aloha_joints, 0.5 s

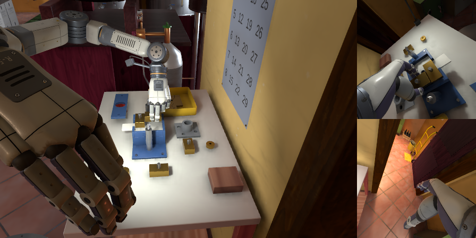R joints 97 13 -57 79 55 -106 52, 624 -35 398, 0 0 -100, 100 0 0, 96, tips 15 -12 123, 21 106 124, 4 106 125, -13 107 122, -28 104 102. L joints 64 91 -76 84 121 -70 -75, 414 542 83, -10 11 -99, -47 87 14, 30, tips 15 -25 124, 23 -69 126, 7 -69 125, -10 -43 56, -22 -42 51. Torso joints 638. Base. Camera 785 -161 598, -30 77 -56, 92 38 3
[1.113, 1.581, -1.320, 1.473, 2.104, -1.230, -1.307, 0.31, 0.015, -0.025, 0.124, 0.023, -0.069, 0.126, 0.007, -0.069, 0.125, -0.010, -0.043, 0.056, -0.022, -0.042, 0.051, 1.691, 0.226, -0.995, 1.371, 0.957, -1.847, 0.905, 1.00, 0.015, -0.012, 0.123, 0.021, 0.106, 0.124, 0.004, 0.106, 0.125, -0.013, 0.107, 0.122, -0.028, 0.104, 0.102, 0.638, 0.000, 0.000, 0.000]

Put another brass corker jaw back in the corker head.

[1.100, 1.573, -1.328, 1.457, 2.111, -1.217, -1.326, 0.25, 0.015, -0.024, 0.124, 0.023, -0.070, 0.126, 0.007, -0.070, 0.125, -0.011, -0.042, 0.056, -0.021, -0.042, 0.051, 1.691, 0.224, -0.995, 1.369, 0.957, -1.846, 0.905, 1.00, 0.015, -0.012, 0.123, 0.021, 0.106, 0.124, 0.004, 0.106, 0.125, -0.013, 0.107, 0.122, -0.028, 0.104, 0.102, 0.638, 0.000, 0.000, 0.000]
